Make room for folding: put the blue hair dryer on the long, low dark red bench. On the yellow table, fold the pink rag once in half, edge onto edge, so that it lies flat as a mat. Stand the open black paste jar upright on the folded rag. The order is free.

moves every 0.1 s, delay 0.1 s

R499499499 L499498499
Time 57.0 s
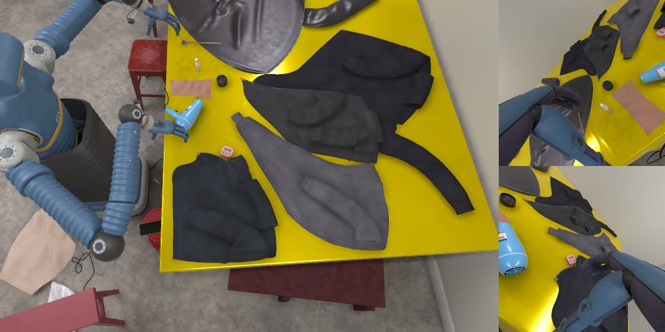C567 R416834426500600500600500506116t515473639i523611642m506611642r489611637e375813305 L400817557500600500400500494116t515527639i523389642m506389642r490388637e305827634

R499498499 L503502496500500501500t500497501i500504500m500504500r500504500
L510507490501501502500t500494502i500507500m500507500r500507500
L518514484502502503500t500491502i500510500m500510500r500510500
L525519479502503505500t500490501i500510500m500511500r500510500
L529523476503503506500t500491503i500511500m500511500r500511500
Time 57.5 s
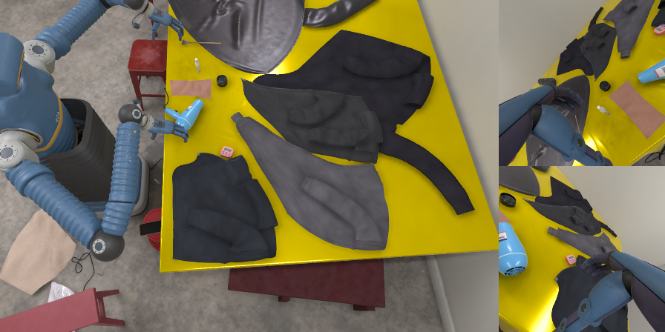C567 R416834426500600500600500506116t515473639i523611642m506611642r489611637e375813306 L407823551495600502400495496102t515517641i523400642m506400642r490399637e317831629

L531525475503503506500t500491501i500511500m500511500r500511500
L532525474503504505500t500492500i500510500m500505500r500510500
L531525473503504505500i500505500m500505500r500505500
L530524474503504505500t499496499i500503500m500504500r500503500
L530524475503504505500t499497504i500503500m500503500
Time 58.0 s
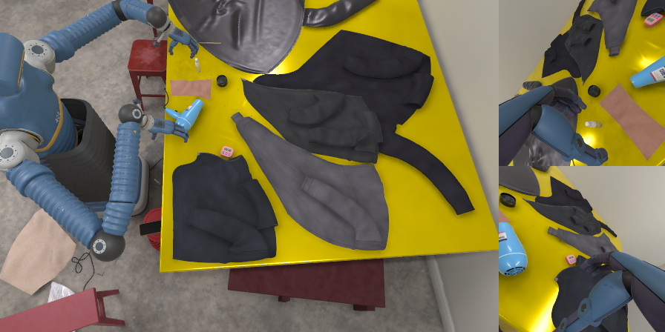C567 R416834426500600500600500506116t515473639i523611642m506611642r489611637e375812306 L424838538484598508401483503081t515508644i523412642m506411642r490411637e337840616

L525521479503503505500t500489499i500509499m500504499
L519516483503502503500t500504499i500501500m500501500
L511508490501501501500t500502496i500498500
L504502495
L500498499500500500500i500498500
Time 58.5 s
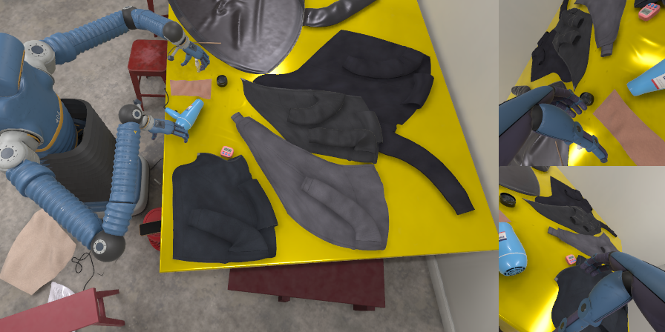C567 R416834426500600500600500506116t515473639i523611642m506611642r489611637e375812306 L433845531478597511403477505078t514507642i523414642m506413642r490412637e347843608

Lt500497500
Lt500499500i500501500
L501504498499500498500t500497501i500504500m500504500r500504500
L504512497498500497500t500494501i500508500m500507500r500507500
L507519496498500496500t500491501i500510500m500510500r500510500
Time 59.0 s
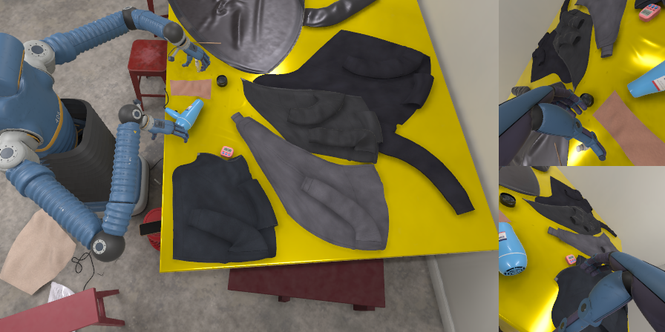C567 R416834426500600500600500506116t515473639i523611642m506611642r489611637e375812306 L434848530480597510402479505070t515502642i523418642m506417642r490416637e346844608

L508521496497499495500t500489501i500511500m500511500r500511500e493512501
L508522495497499495500t500489501i500511500m500511500r500511500
L507522496497499495500t500490501i500505500m500505500r500505500
L507523495497499495500t500495500i500505500m500505500r500505500
L507523496498500495500t500499500i500501500m500501500r500504500
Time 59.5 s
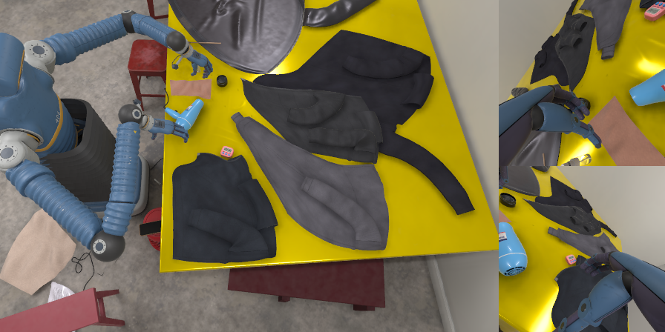C567 R416834426500600500600500506116t515473639i523611642m506611642r489611637e375812306 L439861528488599505401488505040t515486644i523431642m506430642r490429637e342851608

L506523496498500496500t500492501i500506499m500504499
L505524496498499496500t500499500i500501500m500501500r500501500
L504524497498499496500t500494501i500502500m500502500
L503524497498500497500t500503500i500498501
L503522498
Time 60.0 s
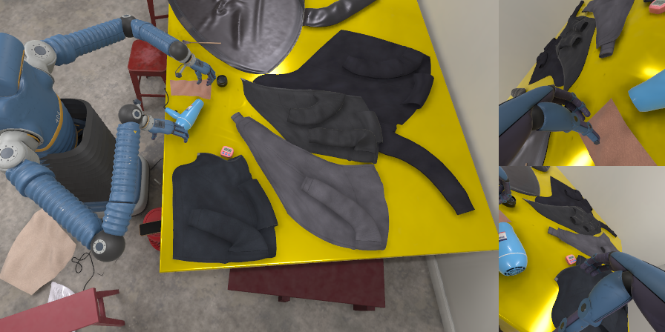C567 R416834426500600500600500506116t515473639i523611642m506611642r489611637e375812306 L443875526495600501400495504032t515481645i523434642m506433642r490432637e337859608

L502520498499500498500t500503499i500499500
L501516499e495506500
L500512500
L500506500
hold
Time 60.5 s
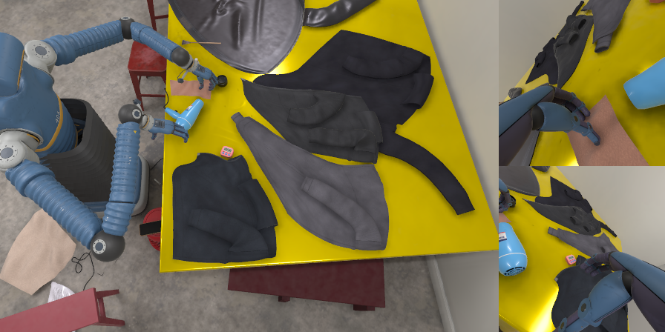C567 R416834426500600500600500506116t515473639i523611642m506611642r489611637e375812306 L444883525497600500400497504035t515484644i523434642m506434642r490432637e335861608

Lm500499500
hold
Li500499501m501500500
Lt500499500r500503500
Lt500495501i500502500m500501500r500506500
Lt500490501i500504499m499502500
Lt500488501i500505499m499503499
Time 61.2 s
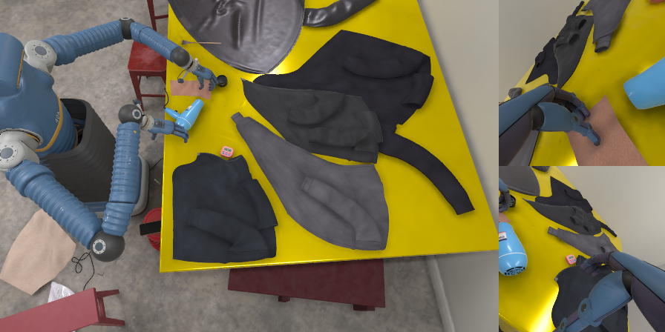C567 R416834426500600500600500506116t515473639i523611642m506611642r489611637e375812306 L444883525497600500400497504034t515483644i523435642m506434642r490437637e335861608

Lt501488501
Lt501489500i499503499m500502499r500502500
Lt501490500i499503499m500502500
Lt501490500m500503500r500503500
Lt501491500i500503500m500503500r500503500
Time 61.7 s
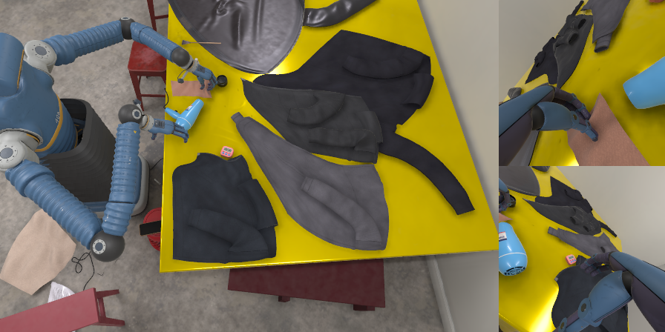C567 R416834426500600500600500506116t515473639i523611642m506611642r489611637e375812306 L444883525496600500400496505021t514475644i522441640m506438641r490440637e335861608

Lt501491500i500503500m500503500r500503500
Lt501491500i500503500m500503500r500503500
Lt501491500i500503500m500503500r500503500
Lt501491500i500503500m500503500r500503500
Lt501491500i500504500m500503500r500503500
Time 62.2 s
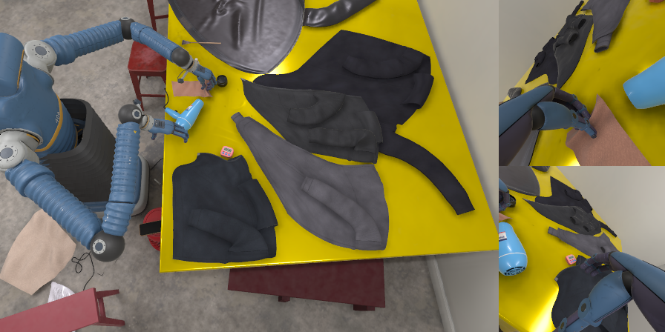C567 R416834426500600500600500506116t515473639i523611642m506611642r489611637e375812306 L444883525496600500400496505011t515470644i522445640m506443641r490445637e335861608

Lt501491500m500503500r500503500
Lt501491500i500503500m500503500r500503500
Li500503500m500503500r500503500
Lt501492500m500503500r500503500
Lt501492499i500503499
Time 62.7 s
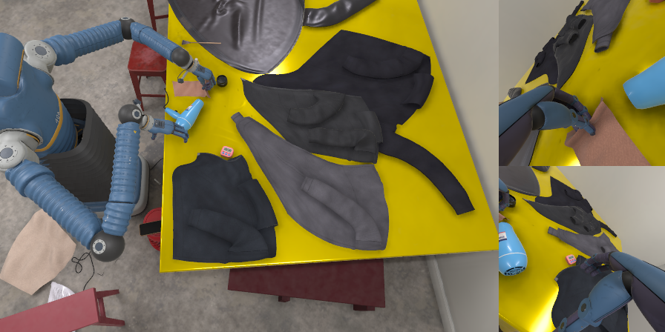C567 R416834426500600500600500506116t515473639i523611642m506611642r489611637e375812306 L444883525496600500400496505003t515466644i522449641m506447641r490449637e335861608

Lm500502500r500502500
L501498500t501491499i500503499
L505492499500500499500i500504499m500502499r500502500
L509487499t501490499m500503499r500502500
L510484499500500498500i499505499
L507484499500499498500r500502500
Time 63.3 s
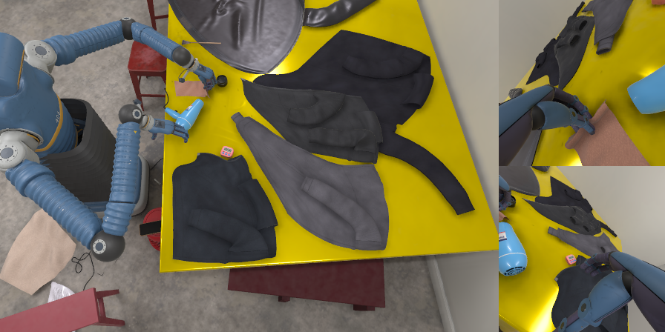C567 R416834426500600500600500506116t515473639i523611642m506611642r489611637e375812306 L446881525497600500400497505001t515465644i523449641m506449641r490452638e337861607

L502484499500499497500i499506498
L493483500500499496500t501490499m500503499
L483482501500499494500i499506498
L473484502500499492500
L466487502500498490500m500504499r500501500
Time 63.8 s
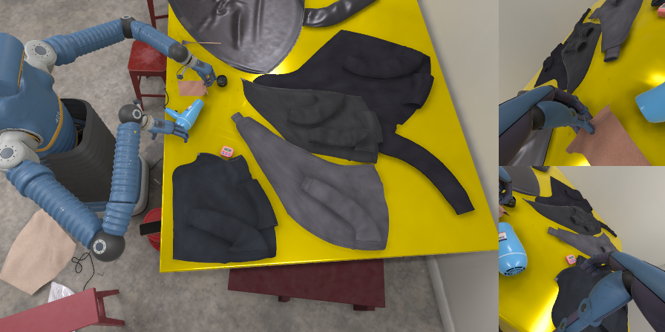C567 R416834426500600500600500506116t515473639i523611642m506611642r489611637e375812306 L444871526506600500400506503000t515465644i523449642m506449641r490454638e333859611

L463491502500498489500e468499521
L463497501500498488500i498506498e465499521
L466503501500497488500
L470507501500497488500t501489499
L477509501500498489500i499507498
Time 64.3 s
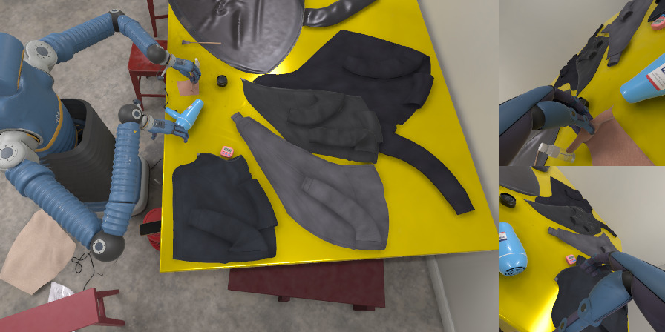C567 R416834426500600500600500506116t515473639i523611642m506611642r489611637e375812305 L427870527527596501404527498000t515465643i523449642m506450642r490455638e315859621

L483508501500498490500
L489505500500499493500
Lr500501500
hold
Lm500504499
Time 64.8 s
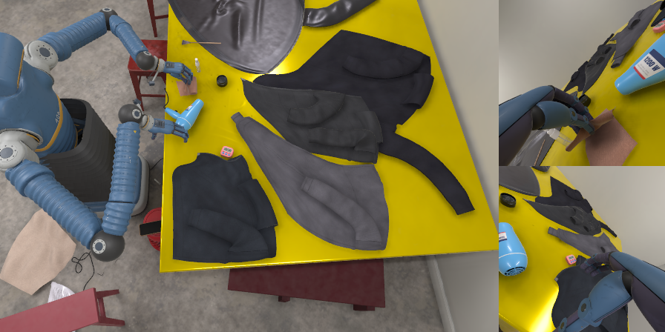C567 R416834426500600500600500506116t515473639i523611642m506611642r489611637e375812306 L421873527539592501408539496000t514465643i523450642m506450642r490455638e307860624

L499498499
hold
hold
L498497498
L498496498
hold
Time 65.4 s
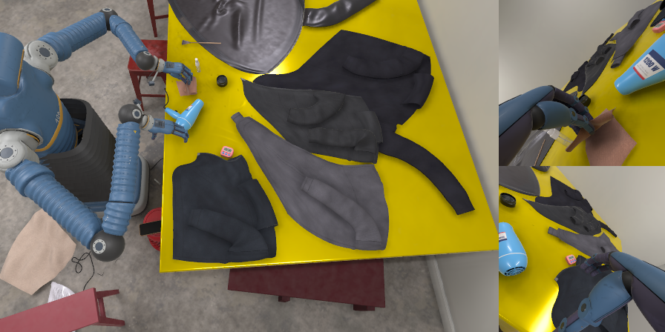C567 R416834426500600500600500506116t515473639i523611642m506611642r489611637e375812306 L421873527539592502408539496000t514465643i523450642m506450642r490456638e308860623

hold
hold
L498502499500498497500
L496506499501497494500
L495508498501496493500
L495508498501496492500
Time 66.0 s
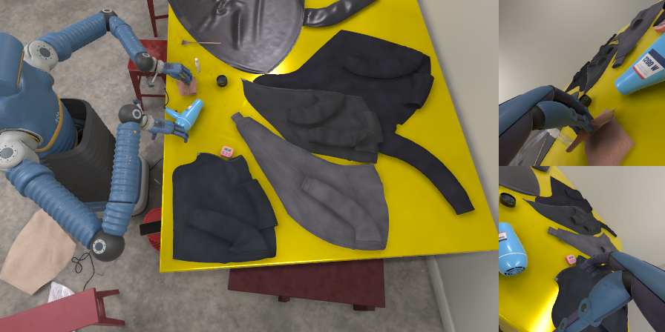C567 R416834426500600500600500506116t515473639i523611642m506611642r489611637e375812306 L420874527543590503410543494000t514465643i523450642m506450642r490456638e306862623

L496509498501496492500
L497509498501497492500
L498508498501497493500e495511497
L498506499501498494500
hold
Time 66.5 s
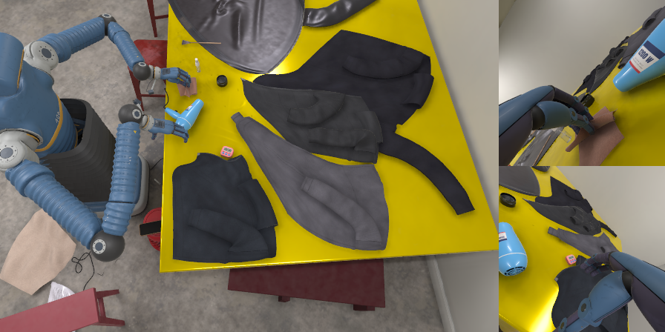C567 R416834426500600500600500506116t515473639i523611642m506611642r489611637e375813306 L420879526555583508418556489000t514465643i523450642m506450642r490456638e302869621

L499499499
hold
hold
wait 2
L500498500
hold
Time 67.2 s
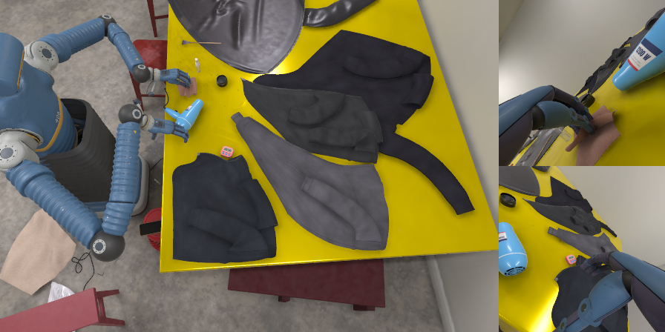C567 R416834426500600500600500506116t515473639i523611642m506611642r489611637e375813306 L420880526557582508419557489000t514465643i523450642m506450642r490456638e301869621

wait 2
Lt501490500i499506498m500503499r500499500
L499497500t501495500i499503498m500502499r500497500
Lt501504501i500498500m500497500r500491500
L499497499t500503500i500499500m500499500r500493500
L499497499t500507500i500495500m500495500r500492500
L500496499t500509500i500493500m500493500r500493500
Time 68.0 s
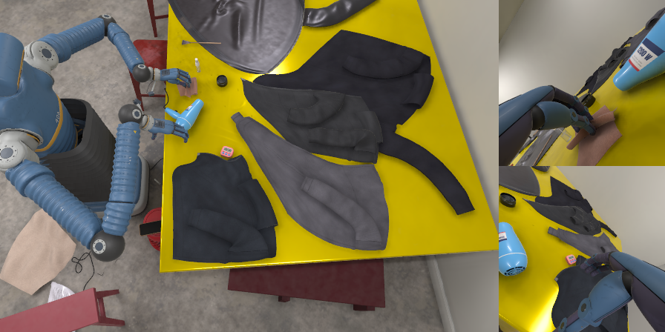C567 R416834426500600500600500506116t515473639i523611642m506611642r489611637e375813306 L420879526557582508419557489004t515468644i523449642m506448642r490448638e302869621

Lt500510500i500490500m500490500r500490500
L498495500t500501500i500499500m500499500r500499500
L493488499t500501500i500499500m500499500r500499500
L488478498t500502500i500499500m500499500r500499500
L486466497t500507500i500493500m500494500r500493500
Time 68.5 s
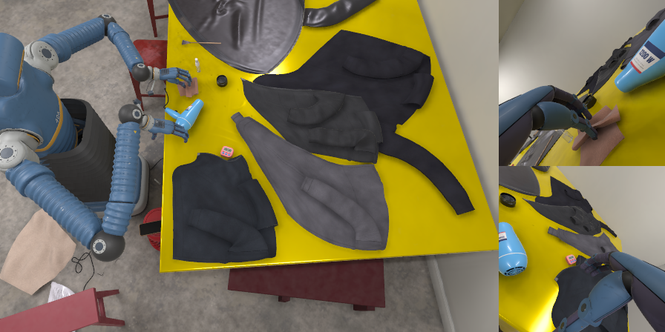C567 R416834426500600500600500506116t515473639i523611642m506611642r489611637e375813306 L418876526557582508419557489018t515475644i523442642m506442642r490441638e302867622

L487458497500500501500t500501500i500499500m500499500r500499500e511486503
L495459498500501506500t500503500i500498500m500498500r500498500e520482502
L504466500500502512500t500502500i500499500m500499500r500499500e526482499
L509475500499503515500t500506500i500494500m500494500r500494500e528485496
L511481500500504517500t500501500i500499500m500499500r500499500
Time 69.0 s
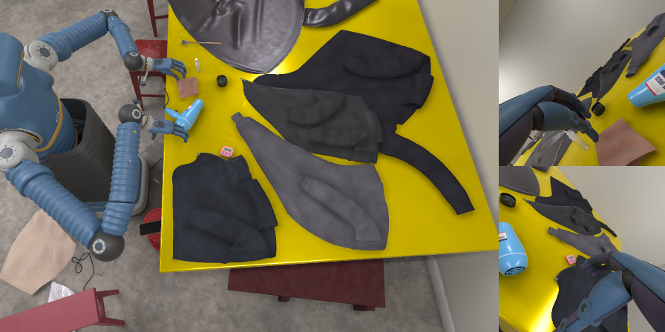C567 R416834426500600500600500506116t515473639i523611642m506611642r489611637e375813306 L415859526549587507414550490027t515479644i523438642m506438642r490437638e309860623

L511487501500504518500t500503500i500497500m500497500r500497500
L512488501500504517500
L512490500501504517500t500506500i500495500m500495500r500495500
L512491500502504517500t500501500i500499500m500499500r500499500
L511492500502504516500t500504500i500497500m500497500r500497500
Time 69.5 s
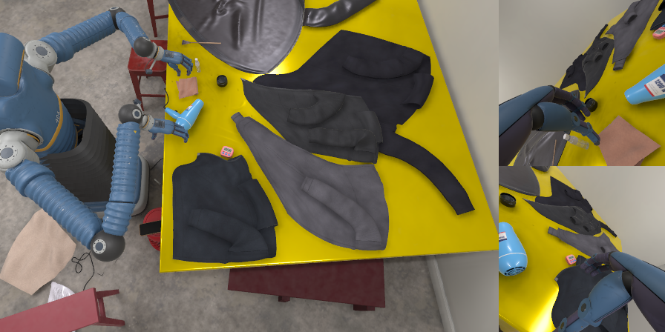C567 R416834426500600500600500506116t515473639i523611642m506611642r489611637e375813306 L421853526517598505401517498039t515485644i523432642m506432642r490431638e327853617

L510493500502504515500t500502500
L508494500501504513500t500505500i500495500m500495500r500495500
L506495500501503509500t500507499i500493500m500492500r500493500
L503496500501501505500t500508499i500492500m500492500r500492500
hold
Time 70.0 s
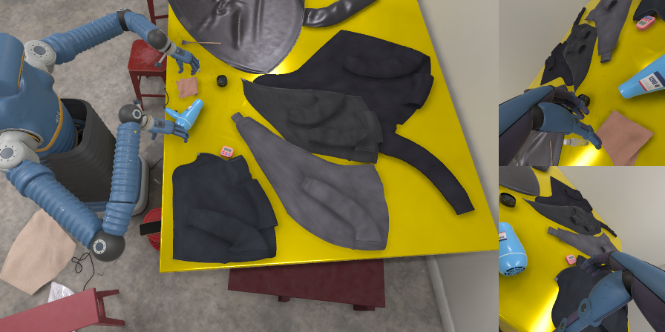C567 R416834426500600500600500506116t515473639i523611642m506611642r489611637e375813306 L424851527494600507400494504052t515492644i523425642m506425642r490424638e337850612

hold
Lm500499500
L501498500500500499500t500502500i500499500m500498500r500499500
L510499502499500497500t500505499i500495500m500495500r500495500
L522500505499500495500t500508499i500492500m500492500r500492500e501502499
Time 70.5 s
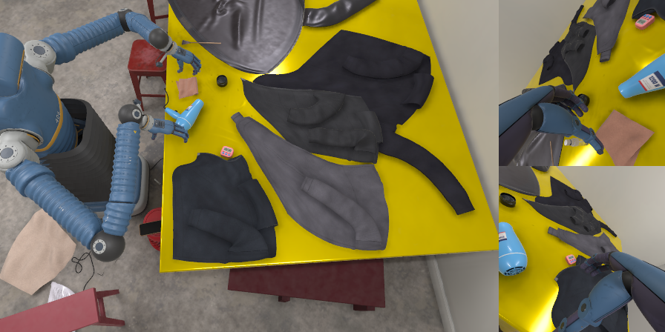C567 R416834426500600500600500506116t515473639i523611642m506611642r489611637e375813306 L426851527495600507400495504063t515498643i523420642m506419642r490419638e337851612

L534502507498500492500t500509498i500490500m500491500r500490500e502504497
L543504509497500490500e502507495
L547508510497500489500
L548510510497500488500
L546516510497501489500
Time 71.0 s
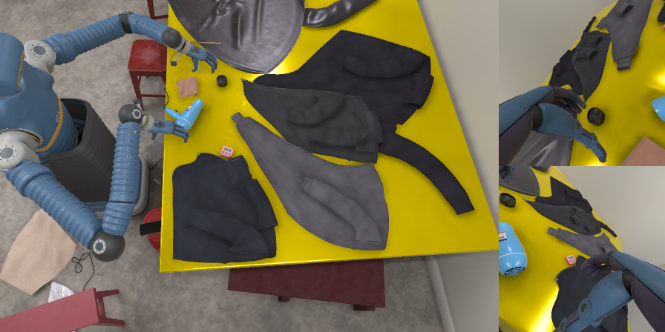C567 R416834426500600500600500506116t515473639i523611642m506611642r489611637e375812306 L450855532511599502401511504081t514507641i523410642m506410642r490409638e338854610

L541521509497501490500
L528524506498500492500
L515523503
L505513501500500497500
hold
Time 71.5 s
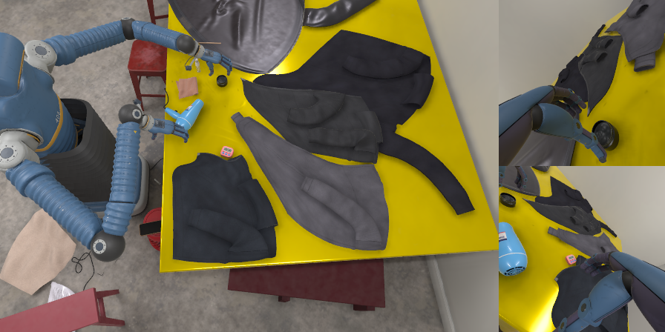C567 R416834426500600500600500506116t515473639i523611642m506611642r489611637e375812306 L464865535521598499402521504081t514507641i523410642m506410642r490409638e337860607

L499498499
hold
L500500499
L500507499
L500516499t501498501i500502500m500502500r500502500e498505499
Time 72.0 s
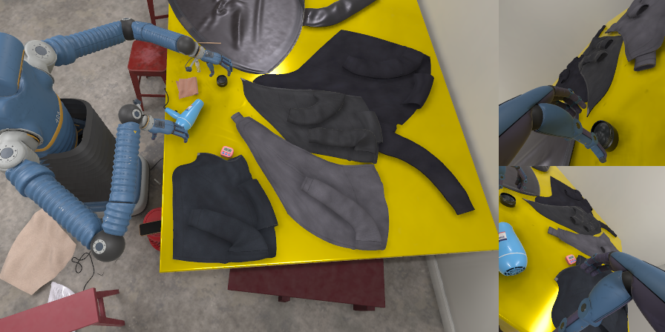C567 R416834426500600500600500506116t515473639i523611642m506611642r489611637e375812306 L464867535523597499403523505081t514507641i523410642m506410642r490409638e336862607

L499522500i500501500m500501500r500503500
L499523500t500494502i500503500m500502500r500505500
L499520500t500498500m500503500r500502500
L499515499t500498500i500504500r500502500
L499507499
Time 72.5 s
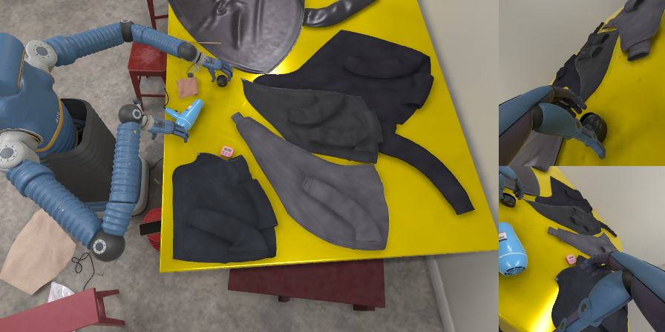C567 R416834426500600500600500506116t515473639i523611642m506611642r489611637e375812306 L464879535523597499403523505074t515503642i523414642m506414642r490413638e333866607

Lt500495501i500505499m500503499
L500498500t500500499i500501500m500501500
Lt500501500i500499500
Lt500499500i500502500m500501500r500502500
Lt500495501i500505500m500505500r500505500
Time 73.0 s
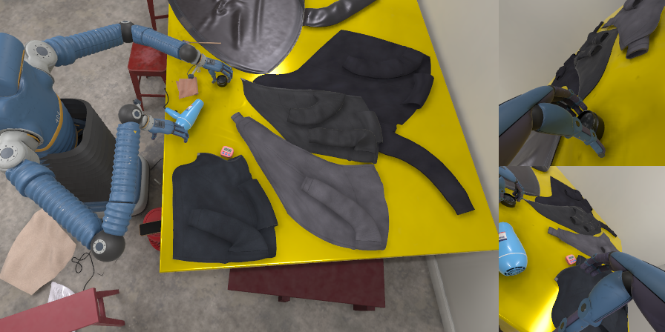C567 R416834426500600500600500506116t515473639i523611642m506611642r489611637e375812306 L465880535523597499403523505070t515501643i523416642m506416642r490415638e333866607

Lt500495501r500505500
Lt500495501i500505500m500505500r500505500
Lt500501500i500505500m500499500r500505500
Lt500499500i500501500m500501500r500506500
Lt500494501i499502499m500502499r500504500
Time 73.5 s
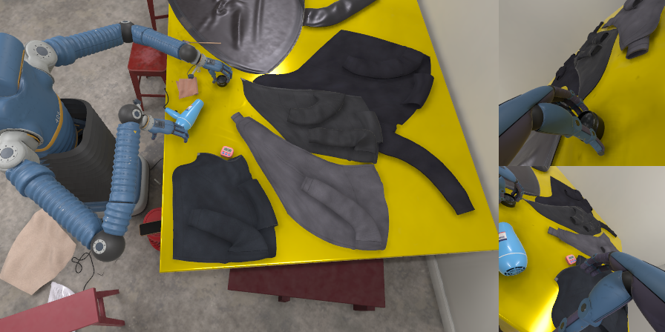C567 R416834426500600500600500506116t515473639i523611642m506611642r489611637e375813306 L465880535523597499403523505064t515499643i523422642m506419642r490423638e333866607

Lt500489502i499503499m500503499
Lt500488502i499505499m500503499
Li500506500m500504500r500502499
L499496499i500507499m500505499r500503499
L498489499t500492501
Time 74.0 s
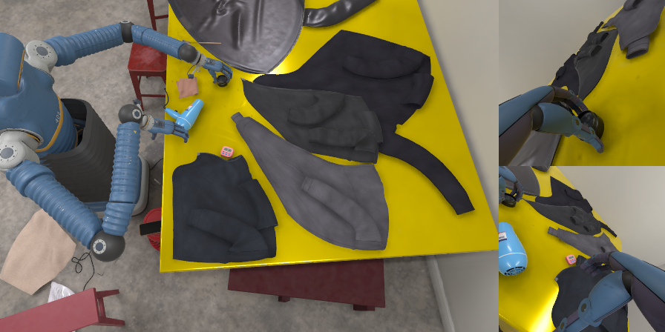C567 R416834426500600500600500506116t515473639i523611642m506611642r489611637e375813306 L464879535523597499403523505059t515495644i523422642m506419642r490425637e333866607

L496480499
L491469498
L485462497
L477461496
L470463495e497486510
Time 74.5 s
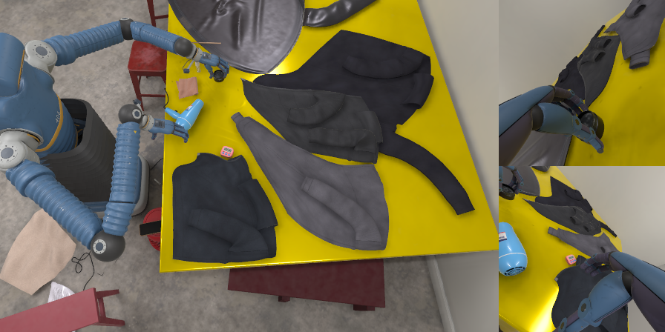C567 R416834426500600500600500506116t515473639i523611642m506611642r489611637e375812306 L458864534523597499403523505059t515495644i523422642m506419642r490425637e334861609

L464469493e493487512
L460475492e489490512
L457482492
L455489492
L454500492500500501500
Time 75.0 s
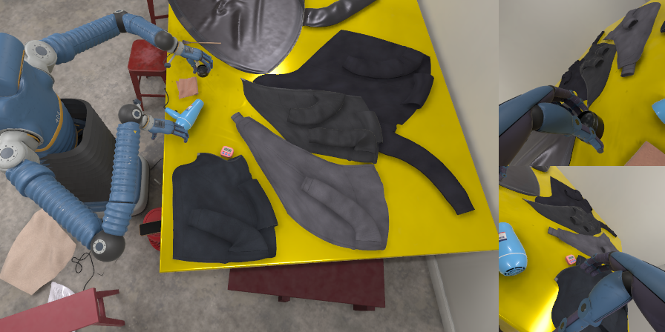C567 R416834426500600500600500506116t515473639i523611642m506611642r489611637e375813306 L437853530523597499403523505059t515495644i523422642m506419642r490425637e326856617

L456509492
L461519493
L469525494
L481526496e482505506
L491522498
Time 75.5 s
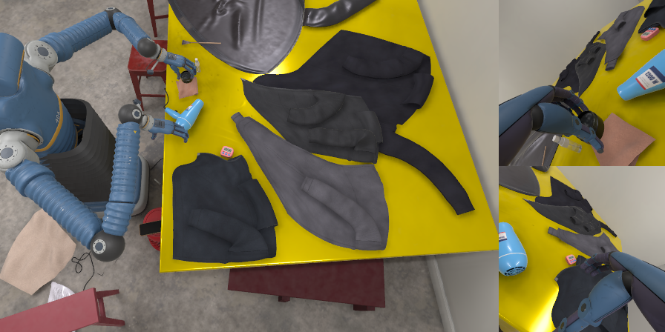C567 R416834426500600500600500506116t515473639i523611642m506611642r489611637e375813306 L419864527523597499403523504059t515495644i523422642m506419642r490425637e314857622

L497512499
hold
hold
hold
L499508499
L499518499
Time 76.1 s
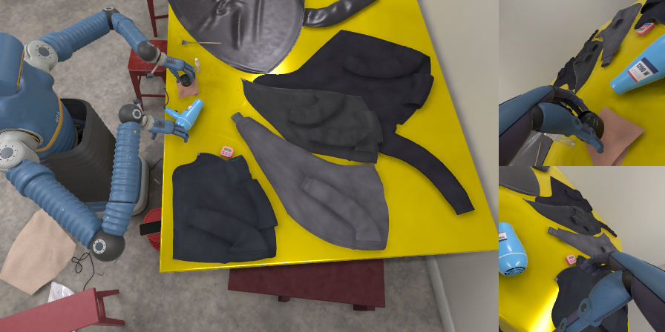C567 R416834426500600500600500506116t515473639i523611642m506611642r489611637e375812306 L419868527523597499403523504059t515495644i523422642m506419642r490425637e312859623

L499520499t499492501r500502500
L499516500
L499512499
L499509499
L499504499
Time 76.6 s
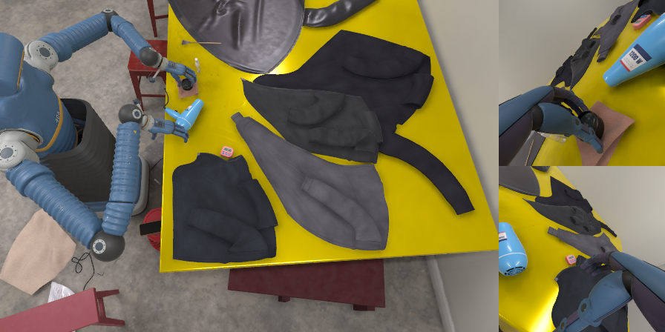C567 R416834426500600500600500506116t515473639i523611642m506611642r489611637e375813306 L419878527522597499403522505059t515495644i523422642m506419642r489425638e309862622

hold
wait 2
Lt500496501i499503500m500502500r500501500
Lt500499500i500500501m500501500r500501500
Lt500501500i500499500m500499500r500499500
hold
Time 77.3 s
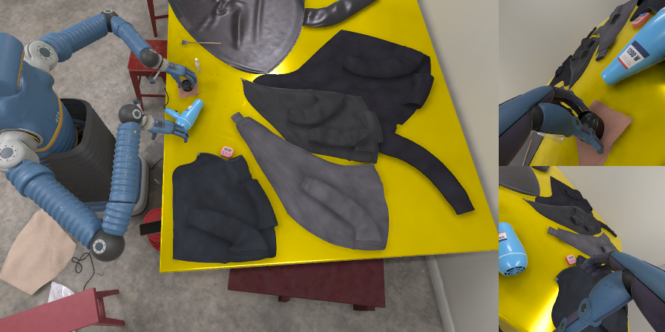C567 R416834426500600500600500506116t515473639i523611642m506611642r489611637e375813306 L419879527522597499403522504062t515497643i523421643m506418642r489424638e308862622

Lt500501500i500499499m500499500r500498500
Lt500501500i500499500m500498500r500498500
Lt500505499i500495500m500495500r500495500
Lt500506499i500494500r500491500
Lm500498500r500492500
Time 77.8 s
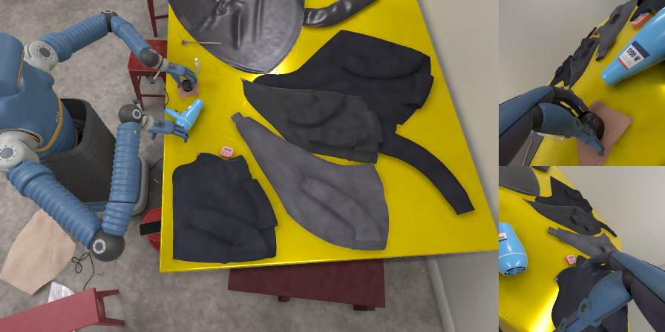C567 R416834426500600500600500506116t515473639i523611642m506611642r489611637e375813306 L419879527522597499403522505071t515501643i523417642m506414642r489418638e308862622

hold
hold
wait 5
R499500504501501499500t500503501i500497500m500497500r500497500 L499493499t500502499i500498500m500498500r500498500
R499502512503504498500t500504502i500495500m500495500r500495500 L499484499
R498505521505507496500i500495500m500495500r500495500 L499472500
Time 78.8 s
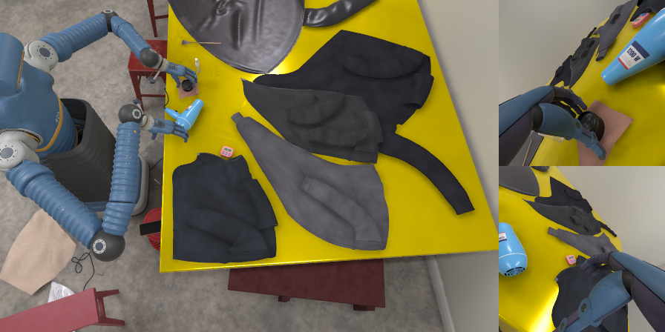C567 R416834427501600501600499505116t515475639i523609642m506609642r489610637e376813307 L418877527522597499403522504076t515504642i523414642m506413642r489413638e309861622

R498508530507510495500t500505502i500495500m500495500r500495500 L498460500500501500500
R497511537508512494500t500505501i500495500m500495500r500495500e521513532 L497450499500502500500e516482502
R497513540509512492500t500505501i500498500m500499500e523514537 L497446499500503500500e516479502
R498515542509512491500t500514503i500493501m500497500e522517540 L496445500500505500500
R498517543508513491500t500501500i500499500m500499500e523519545 L494444499500506500500
